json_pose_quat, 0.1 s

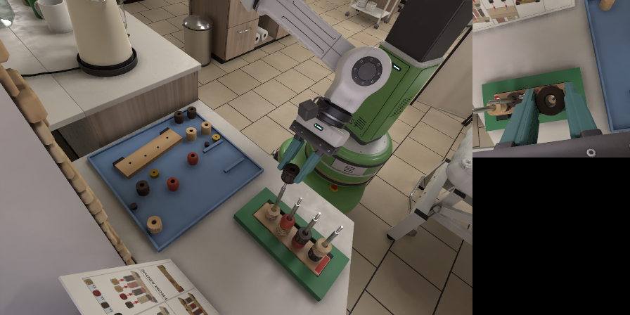R 708 291 948, 48 14 -87, 28 -96 0, 33. Base. Camera 1004 497 1366, -38 -52 -77, -88 47 11
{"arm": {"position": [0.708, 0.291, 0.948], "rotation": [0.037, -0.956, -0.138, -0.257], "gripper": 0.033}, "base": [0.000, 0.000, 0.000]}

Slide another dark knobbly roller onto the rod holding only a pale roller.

{"arm": {"position": [0.708, 0.290, 0.936], "gripper": 0.023}}
